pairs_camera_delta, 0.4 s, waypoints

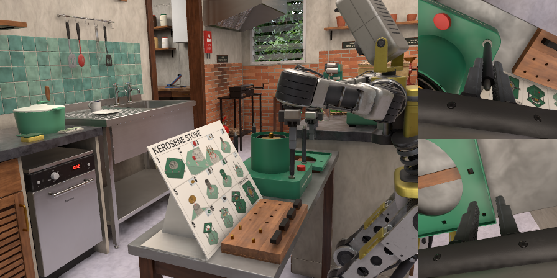R 480 -12 1666, 4 98 20, 45 -20 87, 26. L 277 18 1186, 3 98 20, -28 20 -94, 15. Base. Camera 1207, -4 -98 -20

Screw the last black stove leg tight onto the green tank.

R: position x=+0 y=+0 z=+0 | L: position x=-1 y=+3 z=+0 rotation rx=+1.6 ry=+49.1 rz=+9.7 grip=-15 | base forward=+0 left=+0 turn_left=+0.0
